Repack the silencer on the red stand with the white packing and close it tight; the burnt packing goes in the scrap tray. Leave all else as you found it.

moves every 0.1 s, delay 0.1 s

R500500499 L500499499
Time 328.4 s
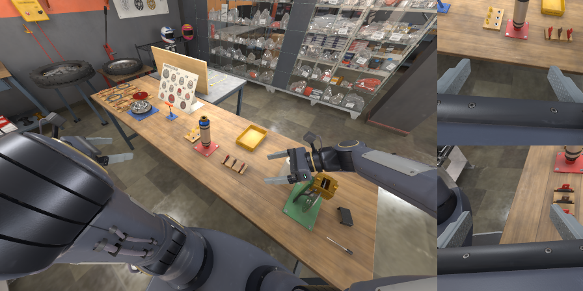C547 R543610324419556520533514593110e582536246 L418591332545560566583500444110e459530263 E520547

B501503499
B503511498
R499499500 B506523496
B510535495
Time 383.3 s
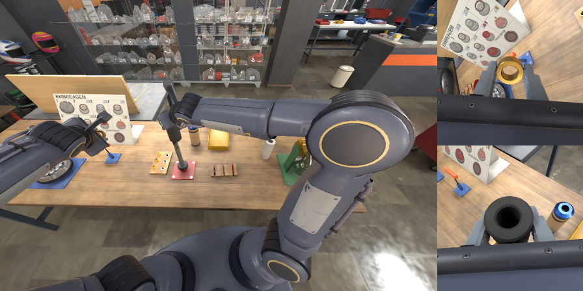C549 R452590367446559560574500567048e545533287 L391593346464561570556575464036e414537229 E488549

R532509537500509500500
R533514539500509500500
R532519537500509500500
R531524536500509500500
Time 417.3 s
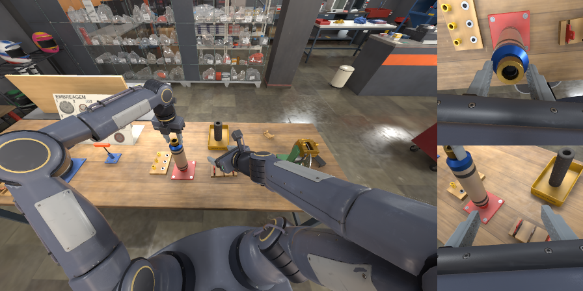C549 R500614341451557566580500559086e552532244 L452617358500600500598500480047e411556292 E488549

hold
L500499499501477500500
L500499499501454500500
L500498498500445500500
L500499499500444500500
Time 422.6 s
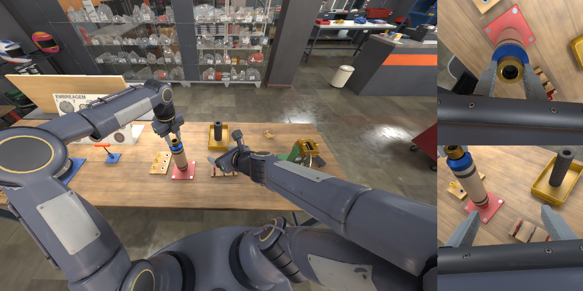C549 R500614341451557566580500559086e552532244 L452617358500600500579500561036e414552289 E488549

L500499498500556500500
L500499498500554500511
L500499498500537500500
L500499499500519500500
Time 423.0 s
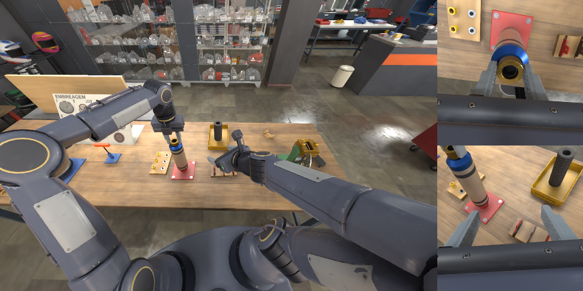C549 R500614340451557566580500559086e552532244 L452617358500600500599500488036e411555291 E488549

L500499499500506500500
hold
L501500499500500500500
hold
hold
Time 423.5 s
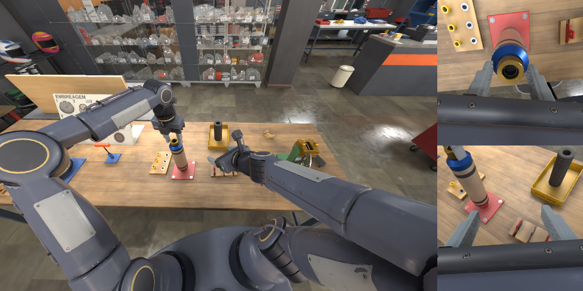C549 R500614341451557566580500559086e552532244 L452617358500600500598500478047e411555291 E488549

L500499499
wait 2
L500499499500477500500
L500499499500454500500
L500499499500445500500
L501499499500444500500
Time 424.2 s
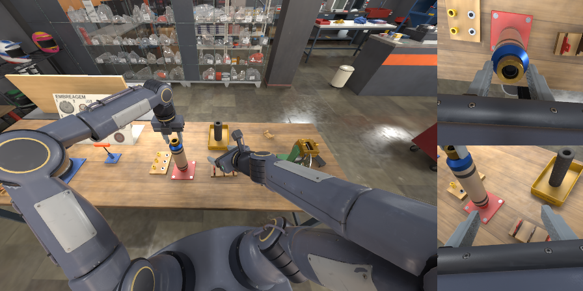C549 R500614341451557566580500559086e552532244 L452617358500600500598500520047e413553290 E488549

L500499499500442500500
L500499499500444500500
L500500499500444500500
L500499499500444500500e507495497
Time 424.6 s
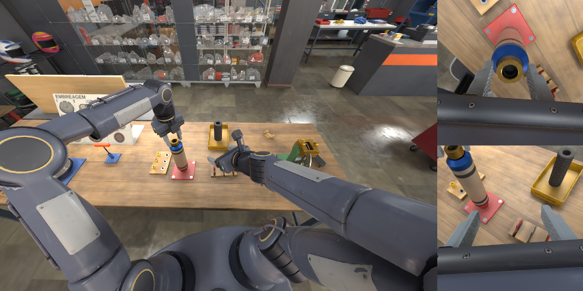C549 R500614341451557566580500559086e552532244 L452617358500600500559500580047e416550288 E488549

L500499499500443500500
L500499499500444500500
L501499499500443500500
L501499498500443501500
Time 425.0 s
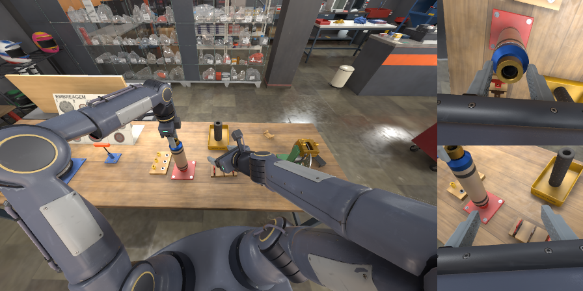C549 R500613341451557566580500559086e552532244 L452617358500600500471500596047e421547287 E488549

L500499499500444500500
L500499499500443500500
L500500499500443500500
L500500499500443500500
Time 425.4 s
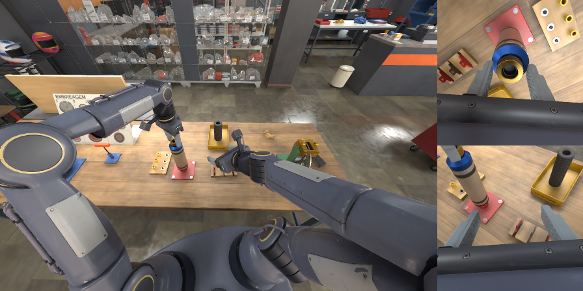C549 R500613341451557566580500559086e552532244 L452617358500600500410500543047e426545285 E488549

L500499499500443500500
L500499499500442500500
L501499499500443500500
L500500499500444500500
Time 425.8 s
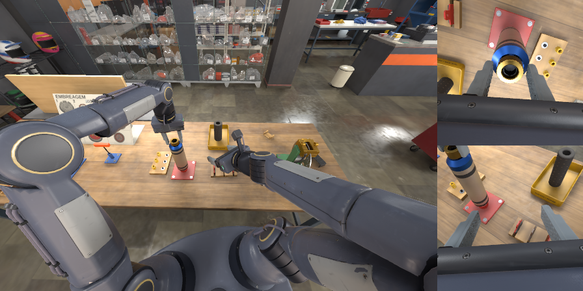C549 R500613341451557566580500559086e552532244 L452617358500600500407500462047e430543284 E488549

L500500499500444500500
L500499499500443500500
L500499499501444500500e508497498
L500499499501445500500
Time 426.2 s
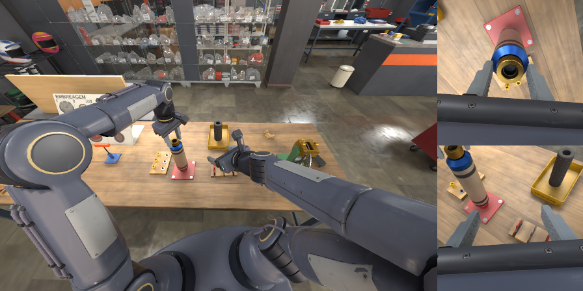C549 R500613341451557566580500559086e552532244 L452617358500600500466500406047e435541283 E488549

L500499498500444500500
L500499499500446500460
L500500499500463500460
L500500499500486500460
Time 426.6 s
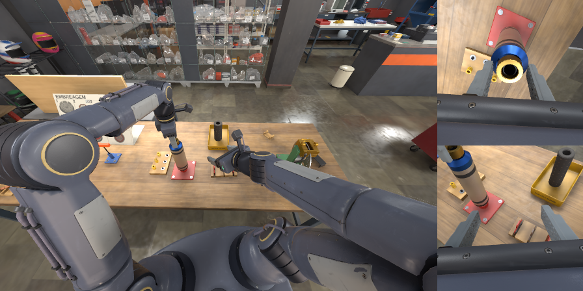C549 R500614341451557566580500559086e552532244 L452617358500600500542500409047e439540282 E488549

L500499499500517500460
L500499499500542500500
L500499499500555500500
L500499499500557500500
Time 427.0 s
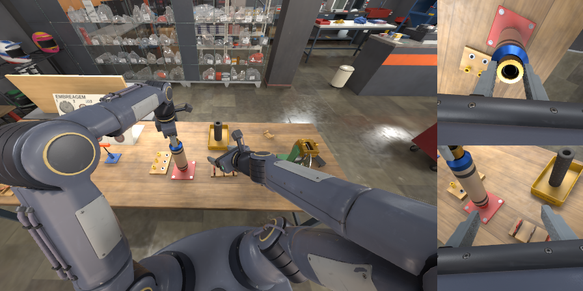C549 R500614341451557566580500559086e552532244 L452617358500600500510500401036e436541283 E488549

L500499499500557500500
L500499499500557500500
L501499499500556500500
L500499499500558500500
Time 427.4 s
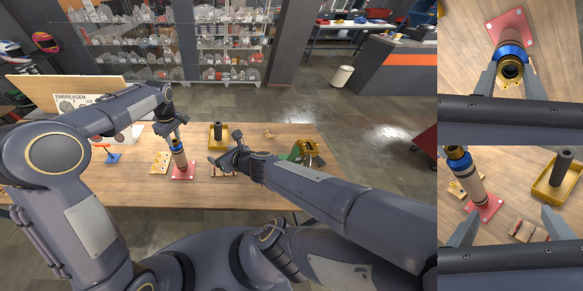C549 R500614341451557566580500559086e552532244 L452617358500600500434500425036e431542284 E488549

L500499499500557500500
L500499499500557500500
L500499498500557500500
L500499498500557500500
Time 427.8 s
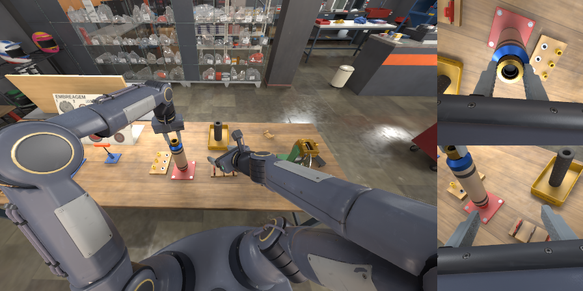C549 R500614341451557566580500559086e552532244 L452617358500600500400500500036e427544285 E488549

L500499498500556500500
L500499499500557500500
L500499499500557500500
L500499499500558500500e487507505
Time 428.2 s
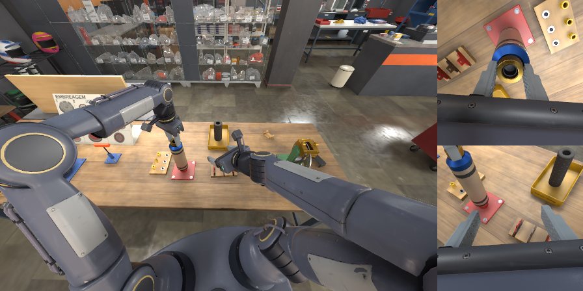C549 R500614341451557566580500559086e552532244 L452617358500600500432500573036e423546286 E488549

L500499499500557500500
L500499499500555500500
L500499499500556500500
L500499499500558500500
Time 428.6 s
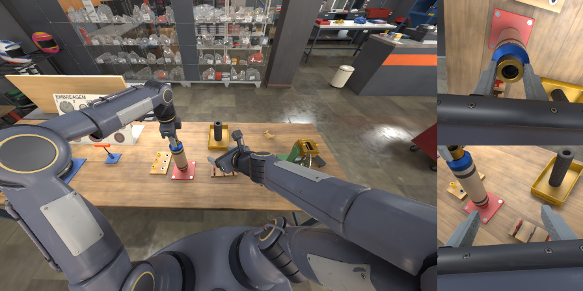C549 R500614341451557566580500559086e552532244 L452617358500600500508500600036e418549288 E488549

L500499499500556500500
L500499499500558500500
L500499499500557500500
L500499499500556500500
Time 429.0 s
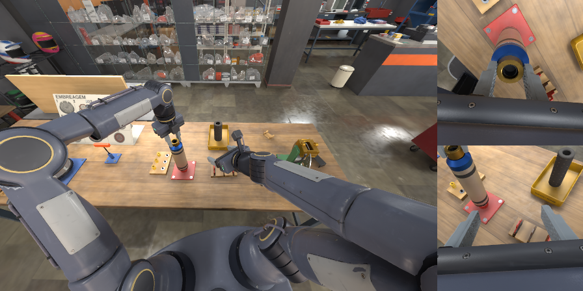C549 R500614341451557566580500559086e552532244 L452617358500600500579500561036e414552289 E488549

L500499499500557500500
L500499499500553500511e490511506
L500499499500537500500
L500499499500518500500
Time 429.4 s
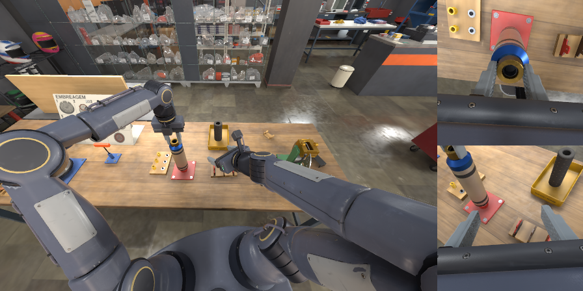C549 R500614341451557566580500559086e552532244 L452617358500600500599500488036e410556291 E488549

L501499499500507500500
hold
hold
hold
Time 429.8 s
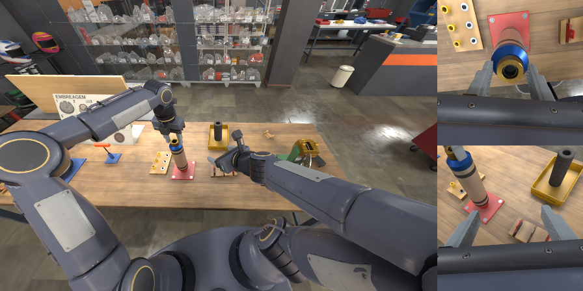C549 R500614341451557566580500559086e552532244 L452617358500600500598500478047e410556292 E488549

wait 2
L500499499500477500500
L500499499500454500500
L501499499500446500500
L500499499500445500500
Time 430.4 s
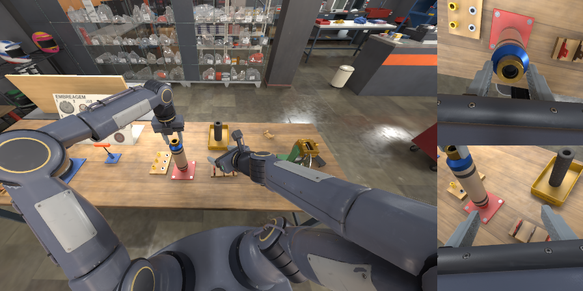C549 R500614341451557566580500559086e552532244 L452617358500600500598500520047e412554291 E488549

L500499499500443500500
L500499499501444500500
L501500499500445500500
L500500499500443500500
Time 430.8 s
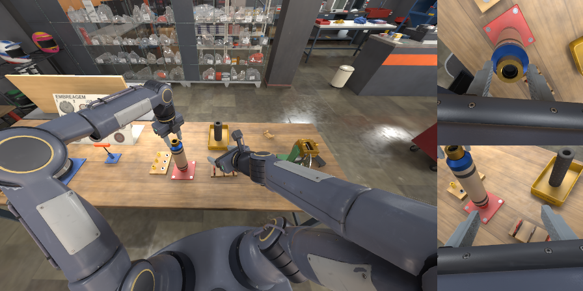C549 R500614341451557566580500559086e552532244 L452617358500600500552500585047e416551289 E488549

L500499499500444500500
L500499498500444500500
L500499499500444500500
L500499499500443500500
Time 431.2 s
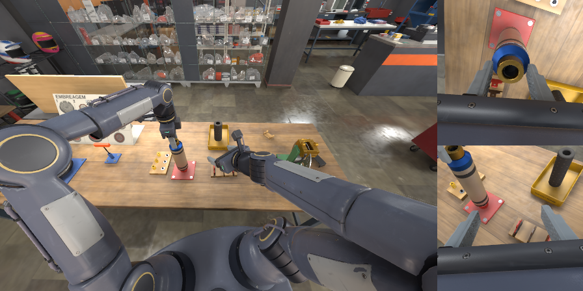C549 R500614341451557566580500559086e552532245 L452617358500600500464500593047e421547287 E488549

L500499499500443500500e508496498
L500500499500444500500
L500500499500443500500
L501499499500444500500
